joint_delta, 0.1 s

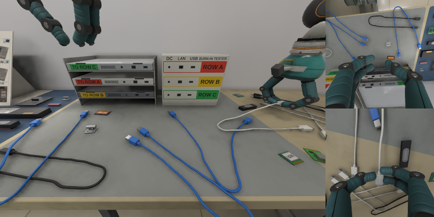R joints 83 80 -73 97 87 -77 21, 505 -370 44, 3 -6 -100, 96 28 1, 9, tips 0 -15 129, 12 8 130, -12 13 130. L joints 103 68 -58 122 101 -97 -19, 413 152 222, 10 -2 -99, 15 99 0, 23, tips 0 21 145, 12 -19 147, -12 -20 147. Torso joints 436. Base. Head 0 29. Camera 195 0 200, 88 0 -48, 0 -100 0

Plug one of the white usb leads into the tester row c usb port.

R544501510536517459474491t500510494i500492496m500490495 L501501501501501499501501t500500500i500499500m500500500 B500500500
